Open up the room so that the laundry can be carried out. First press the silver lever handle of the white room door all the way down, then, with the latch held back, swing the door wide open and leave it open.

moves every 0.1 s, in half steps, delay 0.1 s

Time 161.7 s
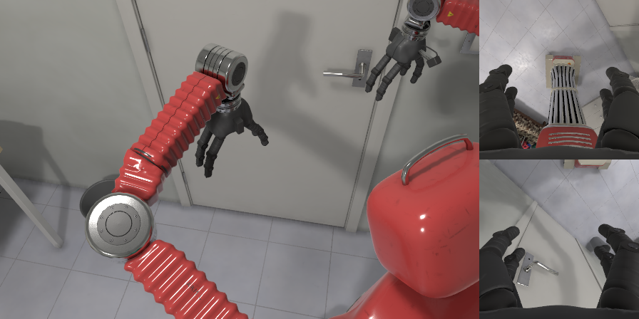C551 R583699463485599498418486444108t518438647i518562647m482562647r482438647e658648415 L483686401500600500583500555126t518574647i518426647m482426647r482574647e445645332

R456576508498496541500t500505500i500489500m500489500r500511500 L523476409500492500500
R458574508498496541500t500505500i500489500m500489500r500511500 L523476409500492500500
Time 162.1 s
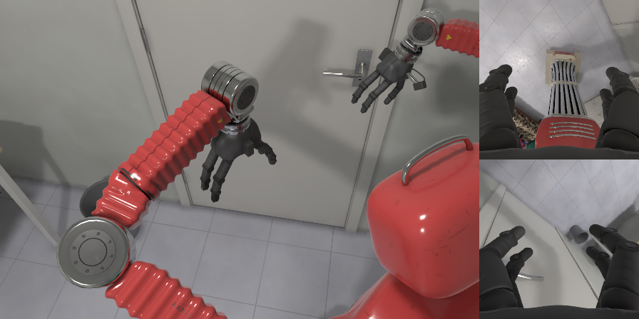C551 R574714464458591495427464442087t518445647i518549647m482549647r482451647e662658416 L487682383500600501580500560126t518574647i518426647m482426647r482574647e438642322

R462566510500502542500t500508500i500489500m500489500r500511500e513538498 L523476407498494499500
R466560511500504542500t500509500i500489500m500489500r500511500e508538500 L523474407498492499500
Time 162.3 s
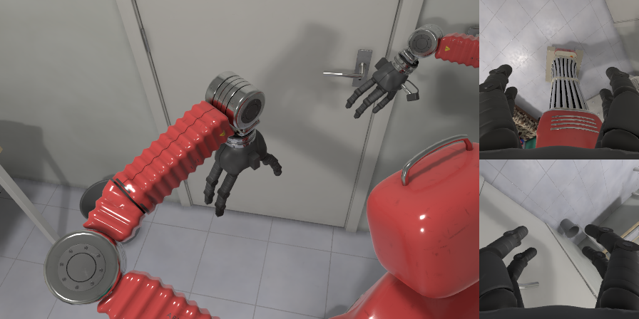C551 R569722466446584495433453442077t518450647i518543647m482543647r482457647e663663416 L490680374500600501579500562126t518574647i518426647m482426647r482574647e436640316

R468556509501506540500t500509500i500490500m500490500r500510500 L523476409498492499500
R471552512501510540500t500509500i500495500m500495500r500505500 L525476409498492499500
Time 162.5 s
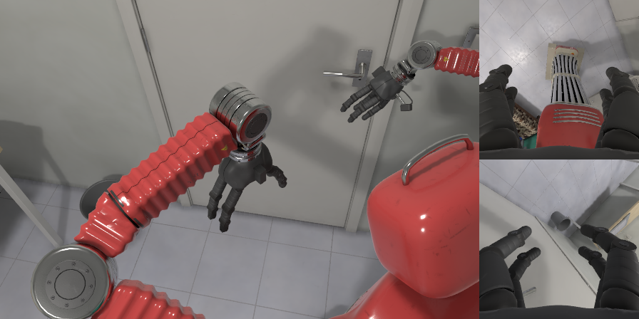C551 R565728467434575496440444443065t518455647i518536647m482536647r482464647e664666416 L492677364500600500577500564126t518574647i518426647m482426647r482574647e435638310

R476544512501514540500t500509500i500496500m500496500r500504500 L522478411498492499500
R478542512501516540500t500506500 L522476411498494499500
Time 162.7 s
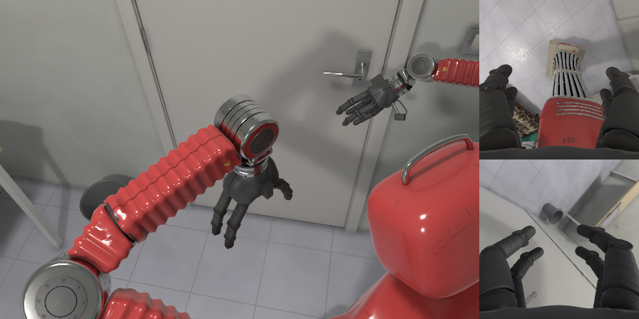C551 R562733468425566498446436445056t518461647i518533647m482533647r482467647e664670416 L494675355500600500575500566126t518574647i518426647m482426647r482574647e434636305

R480536511501516538500t500505500 L521480421498494499500
R482528511501518534500t500502499i500497499m500497499r500503499 L516484438e499486460
